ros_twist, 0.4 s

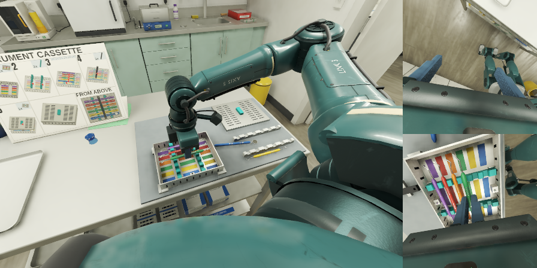R 368 -187 68, 0 0 -100, -96 29 0, 8. L 289 404 329, 0 0 -100, 0 -100 0, 110. Base. Head -35 46. Camera 95 -47 465, 57 -40 -72, -58 -81 0

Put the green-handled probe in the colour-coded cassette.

right_twist: {linear: {x: 0.003, y: 0.001, z: -0.025}, angular: {x: 0.00, y: 0.00, z: 0.02}}
right_gripper: {position: 0.000}
left_twist: {linear: {x: 0.000, y: 0.000, z: 0.000}, angular: {x: 0.00, y: 0.00, z: 0.00}}
left_gripper: {position: 0.110}
cmd_vel: {linear: {x: 0.000, y: 0.000}, angular: {z: 0.000}}
head: {pan: 0.00, tilt: 0.00}
